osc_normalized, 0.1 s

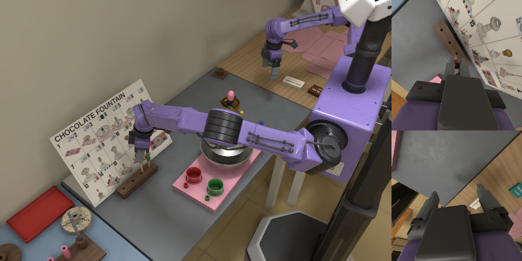R 411 -320 170, 0 0 -100, 66 -75 0, 94. L 639 353 129, 16 14 -98, 61 -79 -1, 14. Base. Camera 31 993 1116, 36 -61 -71, -87 -50 0

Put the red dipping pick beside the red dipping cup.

[0.000, 0.000, 0.000, 0.000, 0.000, 0.000, -1.00, -0.130, -0.027, 0.043, -0.004, -0.008, -0.085, 1.00, 0.000, 0.000, 0.000]
